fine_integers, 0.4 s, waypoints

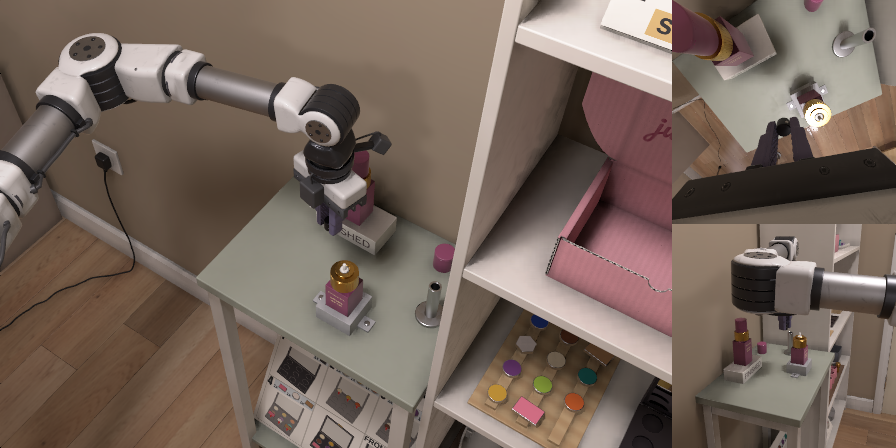R 728 -162 175, 0 1 -100, -2 -100 -1, 18. Camera 217 -721 1095, 43 46 -77, 73 -68 0
72770,-16204,17459,-31327,297,6,1792

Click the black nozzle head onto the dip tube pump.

70686,-21783,16412,-31332,35,-47,1196
